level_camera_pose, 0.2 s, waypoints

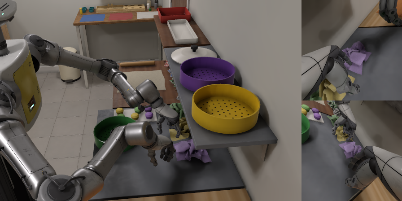R 12 816 850, 0 100 0, 71 0 71, 30, tips 15 28 134, 25 74 135, 6 74 135, -11 74 131. L 61 851 1056, -1 100 0, -93 -1 36, 44, tips 12 -9 134, 16 -90 135, 7 -47 80, -11 -44 71. Base. Camera 919, -1 54 84, 100 3 0
R503704463500600500571500571030t500500500i500500500m500500500r500500500 L515713514499600500407499536044t500500500i500500500m500500500r500500500 B500500500

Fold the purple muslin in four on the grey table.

R503704462500600500571500571030i500499501m500499500 L519715512500600500405500532030t502489500i500511500
